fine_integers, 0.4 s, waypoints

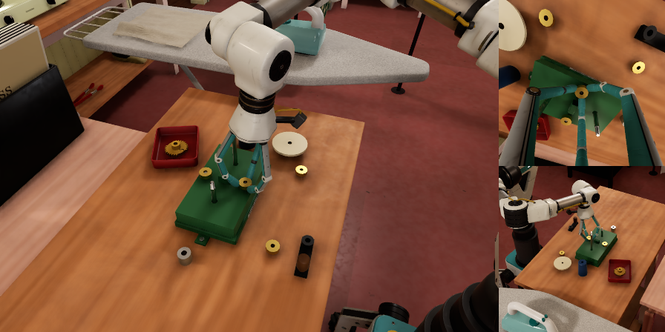R 515 -16 61, 11 1 -99, -2 100 1, 21, tips 0 -17 198, 15 8 198, -15 8 199. Camera 286 424 598, 32 -64 -70, -90 -44 -1
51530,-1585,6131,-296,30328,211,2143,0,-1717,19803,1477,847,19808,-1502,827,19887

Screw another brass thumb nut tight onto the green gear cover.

51332,-1674,7081,-1342,30356,106,2451,0,-1970,19855,1593,857,19822,-1612,839,19903
